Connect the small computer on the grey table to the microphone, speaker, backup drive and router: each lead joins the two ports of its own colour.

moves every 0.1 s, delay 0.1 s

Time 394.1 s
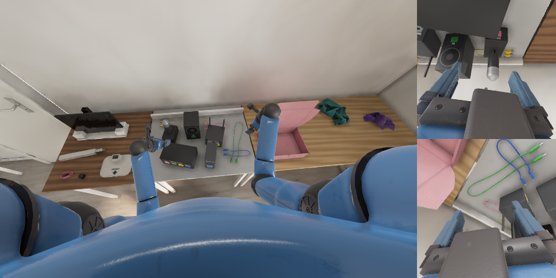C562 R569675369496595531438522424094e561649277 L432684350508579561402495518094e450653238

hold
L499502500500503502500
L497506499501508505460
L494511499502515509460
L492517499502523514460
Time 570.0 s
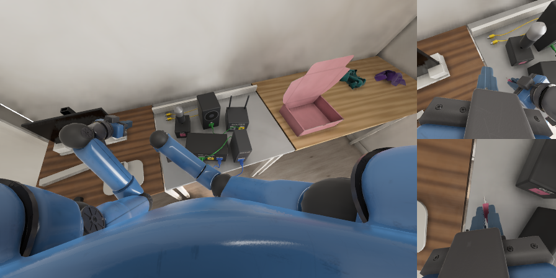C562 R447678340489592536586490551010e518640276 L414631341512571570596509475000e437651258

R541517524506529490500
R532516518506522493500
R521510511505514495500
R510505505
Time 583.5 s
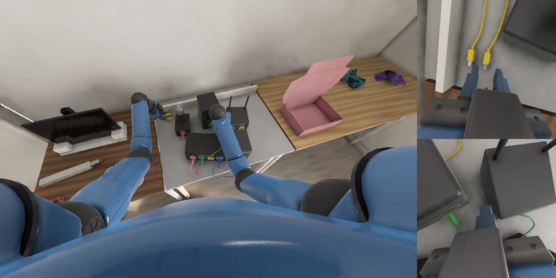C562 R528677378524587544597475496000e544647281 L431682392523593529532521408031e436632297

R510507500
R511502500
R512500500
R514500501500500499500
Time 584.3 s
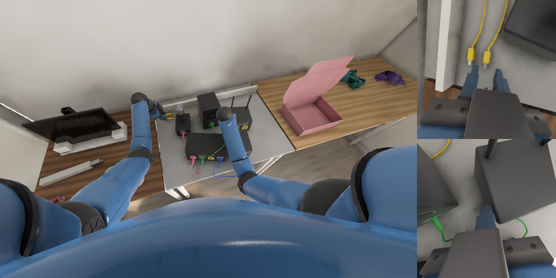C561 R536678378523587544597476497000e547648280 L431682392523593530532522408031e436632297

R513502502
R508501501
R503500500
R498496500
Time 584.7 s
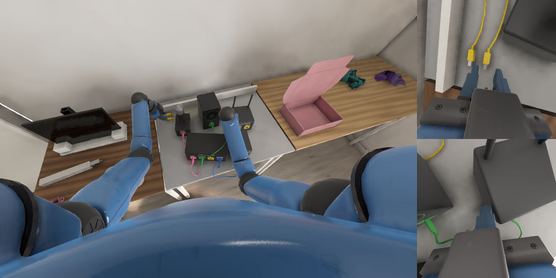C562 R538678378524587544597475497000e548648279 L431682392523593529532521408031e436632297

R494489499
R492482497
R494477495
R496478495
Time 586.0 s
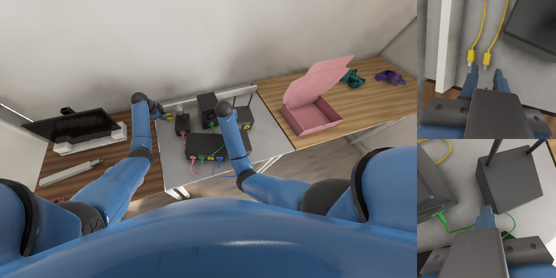C562 R535668376528586543595470497000e545647281 L431682392523593529532521408031e436632297

R500514501496498480500
R502517502497498483500
R505518502498498488500
R508515501
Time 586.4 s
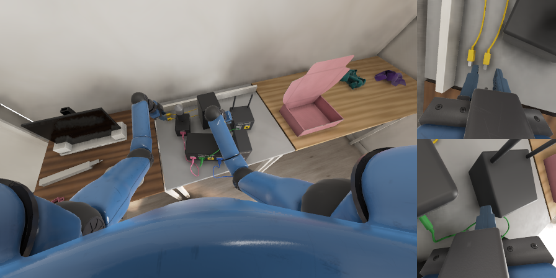C562 R536675377549577540584445502000e541646283 L431682392523593529532521408031e436632297

R510510501500500499500
R511505499
R510501497
R512501497
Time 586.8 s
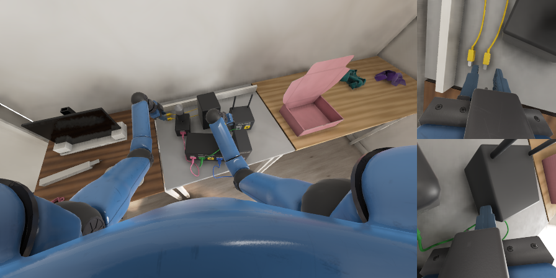C562 R539678377550577540583444503000e542646282 L431682392523593530532521408031e436632297

R512501497
R511501498
R509502499
R504501500
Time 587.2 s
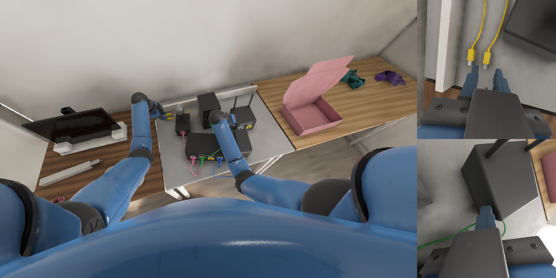C561 R543678376550577540583445502000e544647280 L431682392523593530532522408031e436632297

R499499500
R495493499
R492485497
R492479496
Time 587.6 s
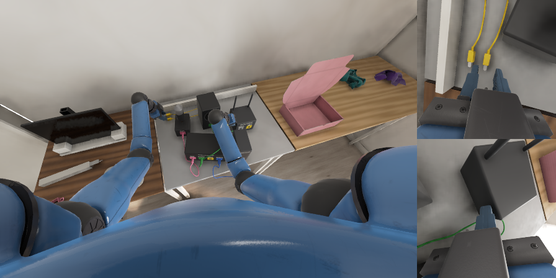C562 R541676375550577540583444503000e543647280 L431682392523593529532521408031e436632297

R494477496
R496482498
R498489499
hold
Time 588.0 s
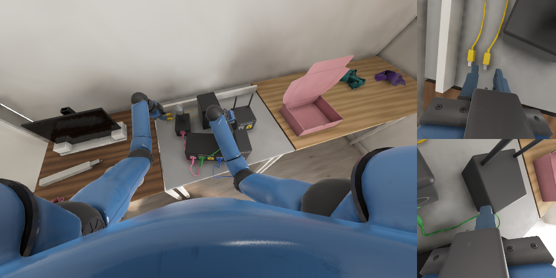C561 R539667374550577540583444503000e542646281 L431682392523593530532521408031e436632297

hold
hold
R500499500 L500503500501500501500
L500508501502500501500
L501515503502500501500
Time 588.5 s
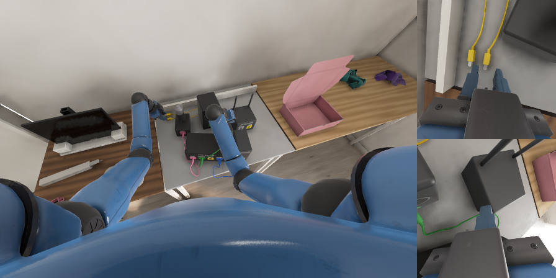C562 R539667374550577540583444502000e542646281 L431683392522593530532522408031e436632297

L501519504502500501500
L501518504502499501500
L500515503
L500510502
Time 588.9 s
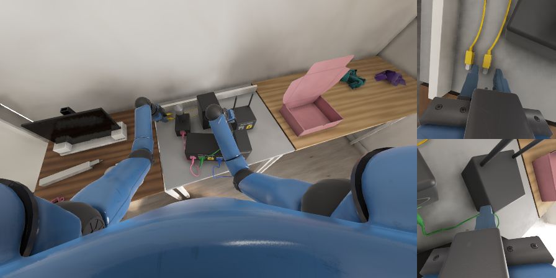C562 R539667374550577540583444502000e542646281 L431690394521592533532525409031e437632296

L500505502
hold
hold
L500499499500500500469
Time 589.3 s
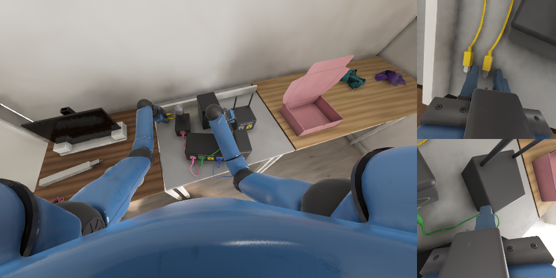C562 R539667374550577540583444502000e542646281 L431693395521592533532526409031e437631297

hold
L500500500
hold
hold
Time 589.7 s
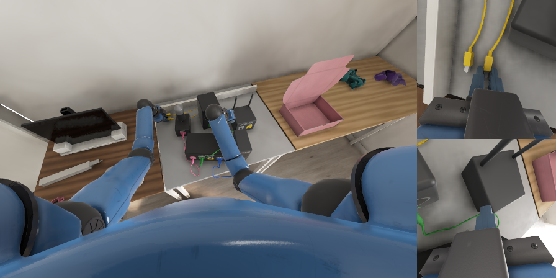C562 R539667374550577540583444502000e542646282 L431693395521592533532526409013e436631298

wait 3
L500496499
R499499500 L501490499
R496494500499499502500 L502479500500499499500
R492488501498498505500 L505468500500498497500
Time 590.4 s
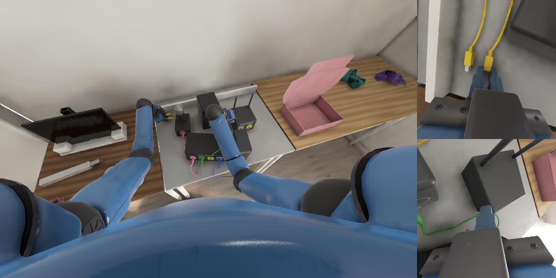C562 R539667374550577540583444503000e542646281 L431691394521592533532526409013e437632297

R487480503497496509500 L510458499500496494500
R483473504498494513500 L514453498500494492500
R480471504500492515500 L517451497500493491500
R478473503501490516534 L519450498500493490500
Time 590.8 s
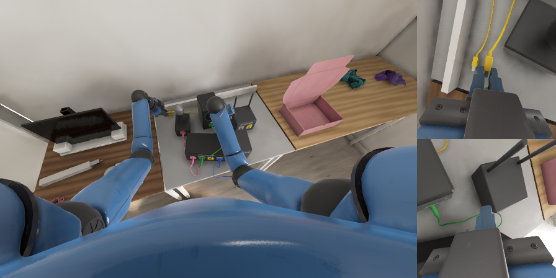C562 R533658375537584540589456509000e541644286 L435674394526590535540523411013e437632296

R475476503501488517500 L521450499500492489500
R471481501500488518500 L523451500499490488500
R470488499498490518500 L526455498498490489500
R470493497497492516500 L531458494498491490500
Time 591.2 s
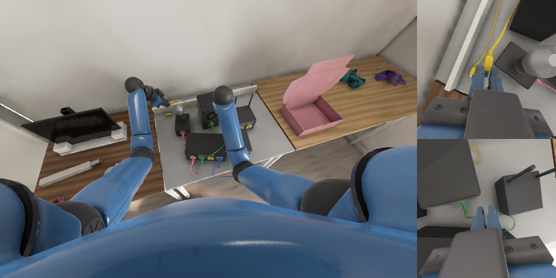C562 R520647376503590544595484527023e541642291 L446649393536585539557514419013e439631299

R475496496496495514500 L536464489497491491500
R480497496496498513500 L539470484496491491500
R484497496496501513500 L541474480497492491500
R486495496495501514500 L541479477497492491500
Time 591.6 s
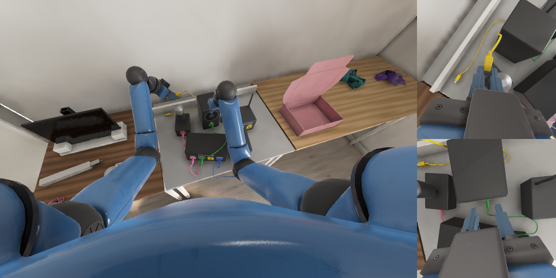C562 R509645374481590538594506533034e542641292 L462634388542581541569502427013e445632298

R486491497492500518500 L538486473497492488500
R484487497490498522500 L531492470498492484500
R480481494489496524500 L517502468498493480500
R476476491489495524500 L502511467499493478500
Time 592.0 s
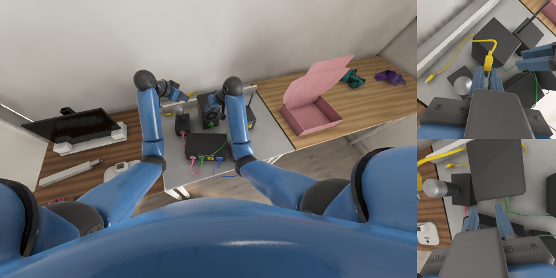C562 R503642373459587528589532531034e544640295 L476629377550575544576488436013e448637291

R471474488491495521500 L492518468500494478500
R467476486493495518500 L490521471500495481500
R472482489495496513500 L495517480499497486500
R481489494497498508500 L501511489500498491500
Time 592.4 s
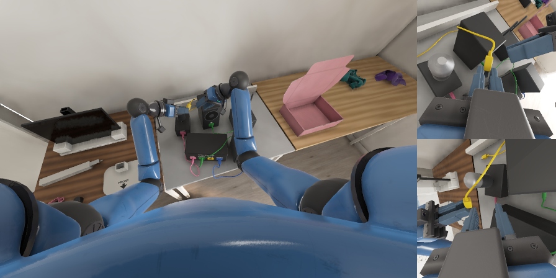C562 R490630368430570511570565530034e545638299 L475637362567555549573461444013e446649267

R491495498 L502507495500499496500
hold
R500500500500500501500
hold
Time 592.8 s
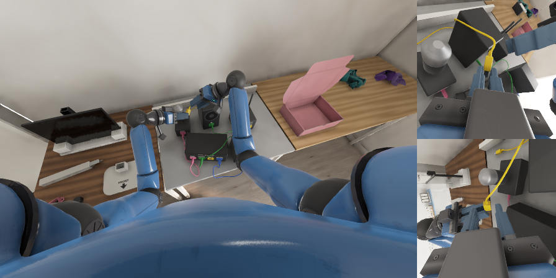C562 R486628366426567509566569529034e544638299 L475639360570551550571457445013e446650263

hold
R497503499499500500500
R494507500499501500500
R489510500499502500500
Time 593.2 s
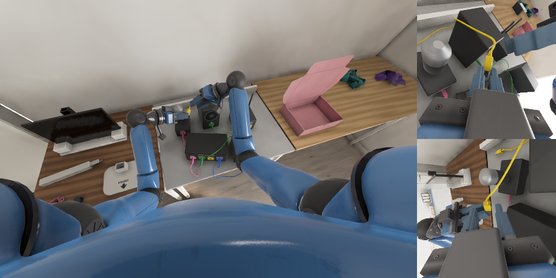C562 R485629366426567509566569529034e544638299 L476639360570551550571457445013e446650263

R486512500498502500500
R487512501
R489510501
R493507501
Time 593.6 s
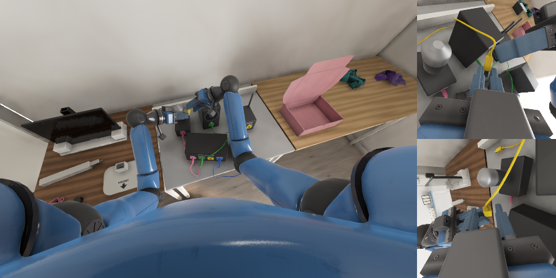C562 R480634367426567509566570526034e543638297 L476639360570551550571457445013e446650263

R496504501
R498501500
hold
R500499499500500500466
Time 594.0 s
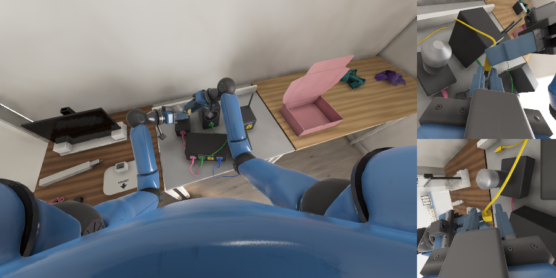C562 R478636367426567509567570526034e542639297 L476639360570551550571457445013e446650263

hold
R500500500
hold
hold
L500499500
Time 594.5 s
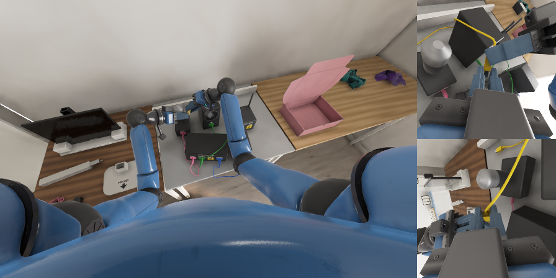C562 R477636367426567509566570526016e542639297 L476639360570551550571457444013e446650263

hold
hold
L500499500500500500520
hold
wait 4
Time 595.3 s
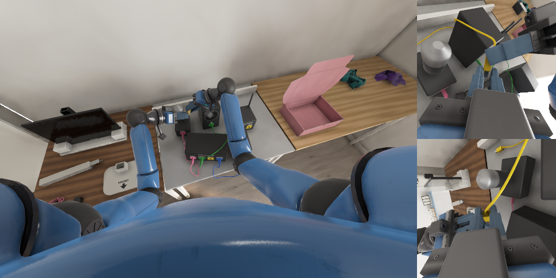C562 R478636367426567509567570526016e542639297 L476639361570551550571457444023e446650264

hold
hold
L498499498
L494496495
R501499499501500499500 L488492491
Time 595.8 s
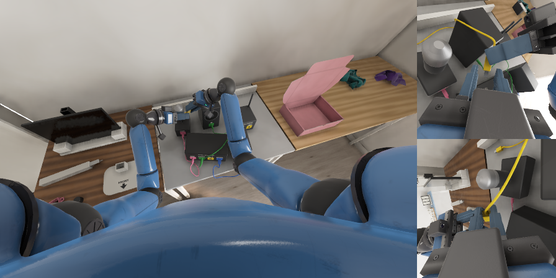C562 R478636367426567509567570526016e542639297 L475638360570551550571457444033e446650264

R502498498502499499500 L482489488499500501500
R505496494507495497500 L481494488498500502500
R511494489514490494500 L486503492498501503500
R514494484520486491500 L493511497497502504500
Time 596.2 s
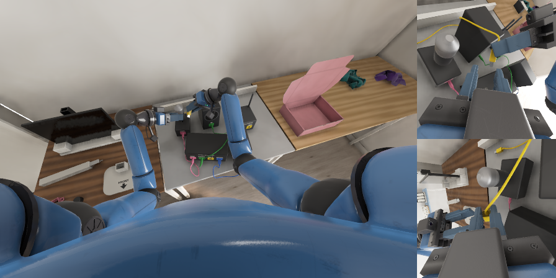C562 R480635365428569511567565535016e542639296 L468636355569554549572458445033e444650263

R514495480523484490500 L500514501495501504500
R513499478525482489500 L504514502495501504500
R511503477525481489500 L506513501496501503500
R508508476524481488500 L508511500497501503500
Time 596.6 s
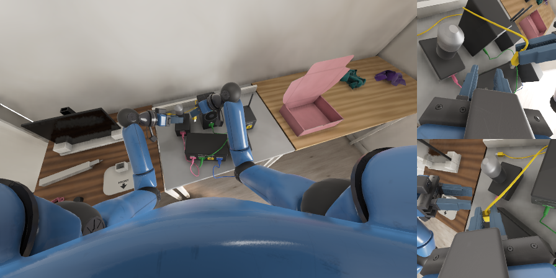C562 R486634355436574521559530575016e544644287 L468642356566561543573458447033e444650264

R507513476523481487500 L511509498498502502500
R507518477522481486500 L512507497498501502467
R507521477521480484500 L512506496498501502500
R507523477520479483500 L513505494498501502500
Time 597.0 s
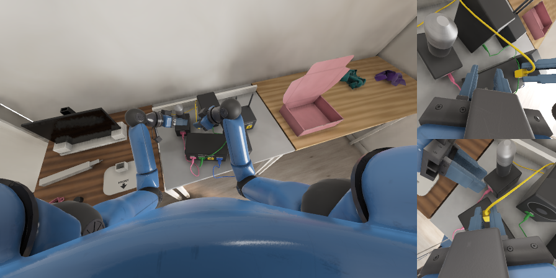C562 R489641346444578529540495592016e545648277 L473646355565564540574459447033e445650264

R507524477518479482500 L514505493497501502500
R506522477517479481500 L514505493497501502500
R506519477516478480500 L514505493497502502500
R506516477515478480500 L515504493497502501500
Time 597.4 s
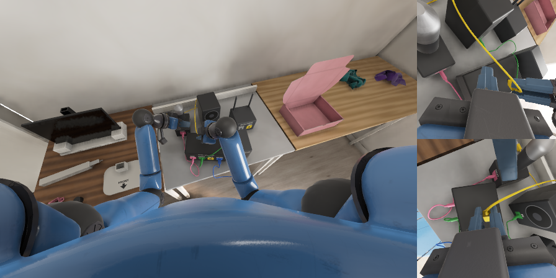C562 R492652334458583536497460591016e550653261 L480649352564568535574459447000e448650263

R506512476514478480500 L516503493497501501500
R506507475513478480500 L516502493497501502500
R506504475513478479500 L516502493497502502500
R507504475512478478500 L515503494497502501500
